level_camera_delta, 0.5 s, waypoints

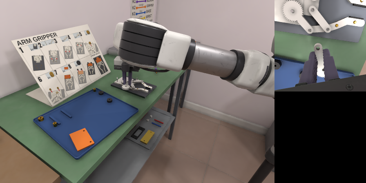R -33 397 707, 1 100 -1, 99 -1 -17, 13. Base. Camera 467, 2 53 85, 100 -4 0

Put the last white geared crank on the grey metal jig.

R514498556500570500487 B500500500
